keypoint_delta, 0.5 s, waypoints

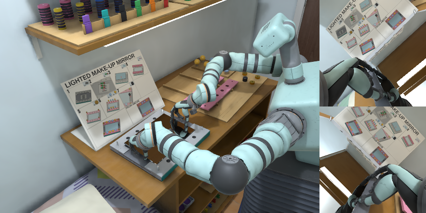R 53 720 956, -10 99 1, -77 -9 64, 34, tips 16 5 105, 17 72 105, 4 32 88. L -115 719 753, -3 99 10, 77 9 -64, 35, tips 12 -6 104, 14 -75 105, 4 -31 89. Base. Camera 754, -3 56 83, 100 5 0

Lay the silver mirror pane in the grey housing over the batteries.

R503505499507501498496500498t490502499i505506501m500500500 L502506496495500503506500502t503501500i513509499m501500500 B500500500
